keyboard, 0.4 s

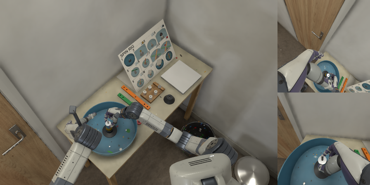R -172 1360 628, -41 83 -37, -61 5 79, 15, tips 16 25 124, 16 65 125, 7 45 63, -10 43 56, -22 42 51. L -234 978 469, 17 63 76, 89 -42 15, 96, tips 15 12 123, 21 -106 124, 4 -106 125, -13 -107 122, -28 -104 102. Camera 1470, 0 85 52, 100 0 0

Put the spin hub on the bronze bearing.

R> f9 x15
